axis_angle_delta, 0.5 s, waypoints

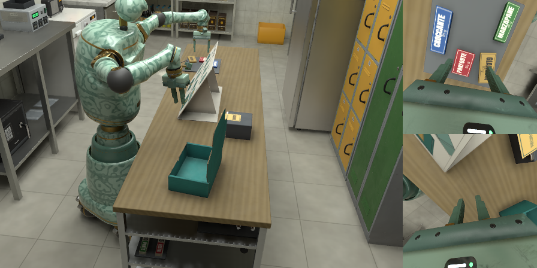R 418 -255 144, 17 0 -99, 92 -35 16, 26. L 411 626 80, 3 -23 -97, -100 -8 -1, 78. Base. Camera 661 -1681 858, -8 85 -52, 99 12 4

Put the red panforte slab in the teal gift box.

right position: -0.1 0.0 0.0
left position: 1.1 0.0 -0.5; rotation: -0.12 0.01 -0.99 3.1
base: 0.0 0.0 0.0
